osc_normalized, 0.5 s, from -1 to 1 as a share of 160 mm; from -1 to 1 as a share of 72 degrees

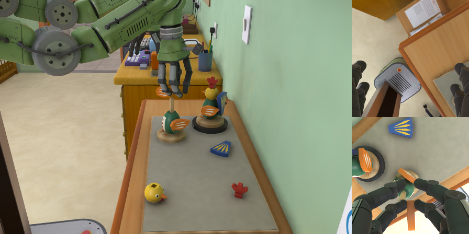R 488 -55 179, 10 -2 -100, -67 -74 -5, 10, tips 18 -13 147, 18 13 147, -18 12 147, -18 -12 147. L 442 294 194, 0 0 -100, 74 -67 0, 126, tips 18 74 147, 18 -74 147, -18 -74 147, -18 74 147. Base. Camera 341 -873 492, 16 89 -43, 99 -17 1

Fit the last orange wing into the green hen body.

[0.184, 0.424, -0.155, -0.056, -0.079, 0.559, 0.84, 0.000, 0.000, 0.000, 0.000, 0.000, 0.000, 0.000, 0.000, 0.000, 0.000, 0.000, 0.000, 0.000, 0.002, -0.001, 0.000, 0.000, 0.000, -1.00, 0.000, 0.000, 0.000, 0.000, 0.000, 0.000, 0.000, 0.000, 0.000, 0.000, 0.000, 0.000, 0.000, 0.000, 0.000]
